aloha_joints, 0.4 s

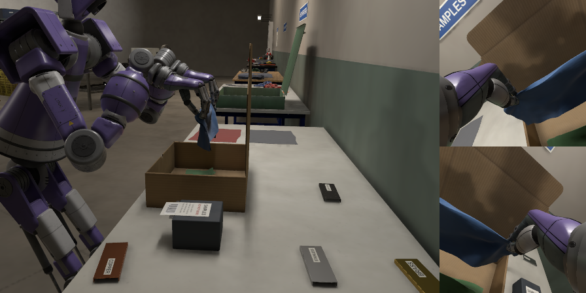R joints 52 22 -29 136 2 -100 36, 497 -113 1065, 39 0 -92, 92 0 39, 0, tips 15 37 125, 22 50 126, 3 48 126, -12 47 122. L joints 54 26 -31 136 6 -98 40, 498 117 1064, 38 0 -92, -92 0 -38, 0, tips 15 -36 125, 20 -51 126, 4 -49 126, -13 -47 122. Torso joints 466. Base. Camera 640 -1192 1251, -8 96 -25, 100 9 1
[0.937, 0.456, -0.536, 2.366, 0.104, -1.718, 0.698, 0.00, 0.015, -0.036, 0.125, 0.020, -0.051, 0.126, 0.004, -0.049, 0.126, -0.013, -0.047, 0.122, 0.908, 0.386, -0.508, 2.369, 0.042, -1.739, 0.633, 0.00, 0.015, 0.037, 0.125, 0.022, 0.050, 0.126, 0.003, 0.048, 0.126, -0.012, 0.047, 0.122, 0.466, 0.000, 0.000, 0.000]

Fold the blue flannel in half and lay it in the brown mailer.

[0.937, 0.456, -0.536, 2.367, 0.104, -1.718, 0.698, 0.00, 0.016, -0.055, 0.119, 0.020, -0.039, 0.121, 0.004, -0.044, 0.124, -0.013, -0.047, 0.122, 0.908, 0.386, -0.508, 2.369, 0.042, -1.739, 0.633, 0.01, 0.016, 0.055, 0.118, 0.020, 0.040, 0.122, 0.004, 0.043, 0.123, -0.012, 0.047, 0.122, 0.466, 0.000, 0.000, 0.000]
